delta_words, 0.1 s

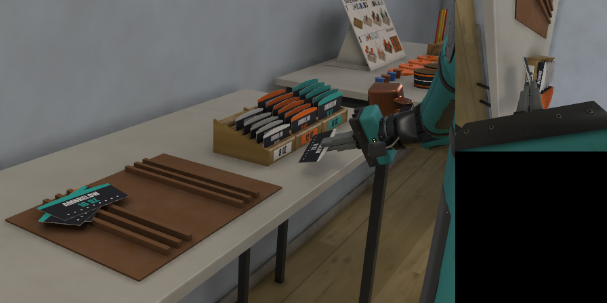R 213 369 1062, -77 37 52, -48 -87 -8, 0. Camera 430, 1 34 94, 100 -2 0

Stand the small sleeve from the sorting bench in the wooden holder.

R left 19 up 27 away 18 tipaway 10 ccw 10 tipright 21
